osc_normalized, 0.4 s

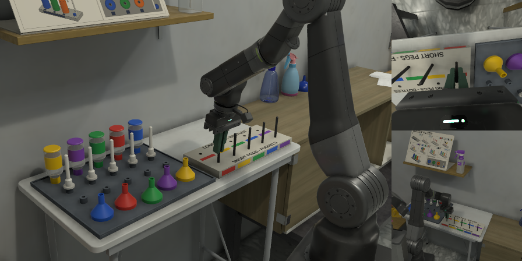R 492 -142 73, 13 -3 -99, 20 98 0, 7. Base. Camera -124 902 641, 51 -76 -39, -82 -57 2

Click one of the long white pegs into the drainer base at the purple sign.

[0.004, -0.002, 0.054, 0.004, -0.019, 0.000, 0.53, 0.000, 0.000, 0.000]
